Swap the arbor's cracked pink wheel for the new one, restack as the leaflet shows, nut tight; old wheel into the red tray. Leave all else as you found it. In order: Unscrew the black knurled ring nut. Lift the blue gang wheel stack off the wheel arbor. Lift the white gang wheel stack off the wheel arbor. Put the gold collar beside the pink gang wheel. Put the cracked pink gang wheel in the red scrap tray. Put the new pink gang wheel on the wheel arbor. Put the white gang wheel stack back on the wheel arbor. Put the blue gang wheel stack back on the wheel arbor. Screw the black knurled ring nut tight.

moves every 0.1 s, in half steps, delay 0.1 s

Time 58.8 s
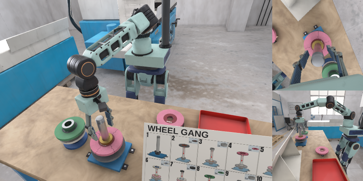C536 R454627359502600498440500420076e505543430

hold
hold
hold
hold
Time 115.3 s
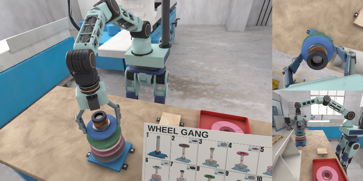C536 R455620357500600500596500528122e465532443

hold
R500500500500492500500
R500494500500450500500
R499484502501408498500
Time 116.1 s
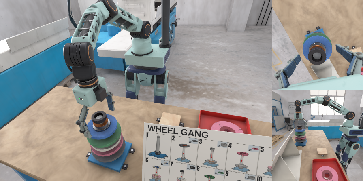C536 R456614357500600500536500593136e462532444

R500472500502384501460
R500466500501384498460
R500470500501384498460
R500478500500392500460
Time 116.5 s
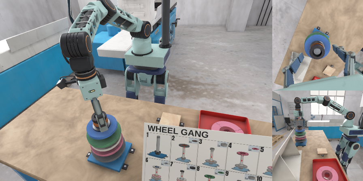C536 R456607357500600500452500588110e461533445

R500488500500432500470e490506502
R500496500500478500500
hold
hold
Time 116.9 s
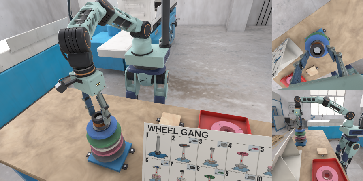C536 R455605357500600500420500561073e459534445

hold
hold
hold
R500502500
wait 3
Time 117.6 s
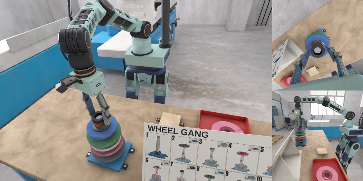C536 R456605357500600500421500561073e459534445

R498498499
R497498497500500500460
R500500497500500500460
R500500497500500500460
R500500500500500500460
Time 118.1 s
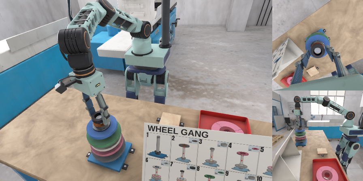C536 R455605357500600500421500561061e459534445

R499500502500500500460
R500500500500500500490
R500500500500500500490
R500500500500500500490
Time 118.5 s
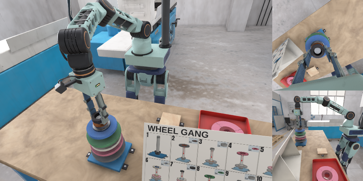C536 R455605357500600500421500561052e459534445

R500500500500508500500
R500500500500548500500
R500500500500592500500
R500500500500612500500
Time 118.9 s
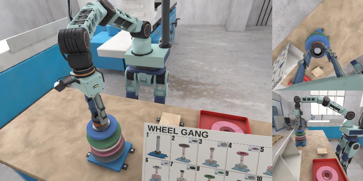C536 R455605357500600500431500572052e460534445

R500500500499618502500
R500500500499616502500
R500500500499616502500
R500500500499616502500e507492501
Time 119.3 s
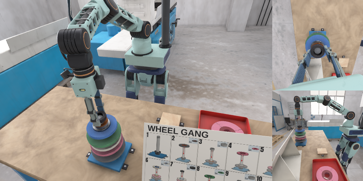C536 R455605357500600501521499598052e463532444

R500500500499616502500
R500500500497618500500
R500500500499618502500
R500500500499616502500
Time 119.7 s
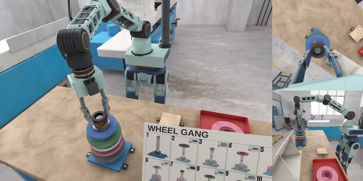C536 R455605357501600500588499547052e466530444

R500500500499616502500
R500500500499618502500
R500500500500618503500
R500500500500616503500
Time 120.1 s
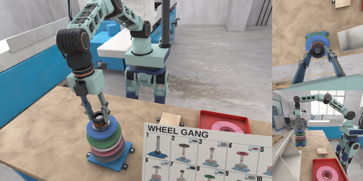C536 R455606357501600500592499462052e469528443

R500500500500616503500
R500498500500618503500
R500498500500618503500e514498496
R500498500502618501500
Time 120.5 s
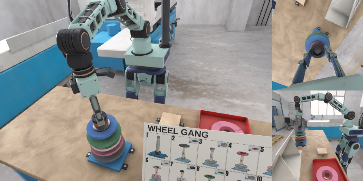C536 R455606357501600500530499405052e473527443

R500498500500616500500
R500498500500616500500
R500498500500616500500
R500498500500618500500
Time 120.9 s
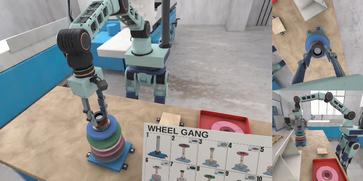C536 R455606357500600500455500410052e476526442

R500498500500616500500
R500498500500618500500
R500498500500608500510
R500498500500568500508
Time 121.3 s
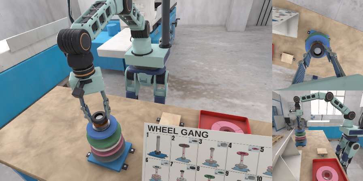C536 R455606357500600500401500488053e480526441

R500498500500524500500
hold
R500502500502492501500
R500502500502450501500
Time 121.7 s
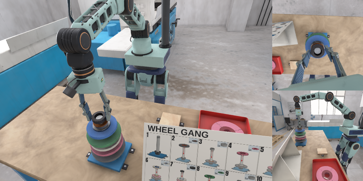C536 R455605357500600500400500507061e482526440

R500502500501408498500
R499500502501388498500
R499500502500384500500e477498509
R500500500500384500500
